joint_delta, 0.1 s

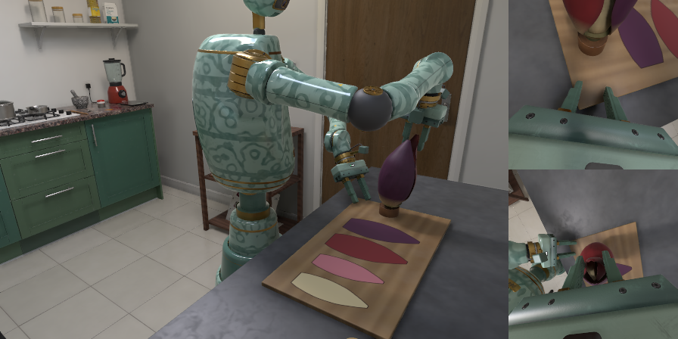R joints 78 32 -68 90 -134 119 -39, 487 -130 226, -7 18 -98, 81 -56 -16, 34. L joints 62 20 -105 107 35 -55 68, 365 -70 27, 34 -56 -76, -85 -53 0, 40. Torso joints 414. Base. Camera 177 -1156 512, -14 93 -34, 99 13 -4

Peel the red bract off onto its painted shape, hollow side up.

R498501498493496492493496 L501497497493509503498499 B500500500
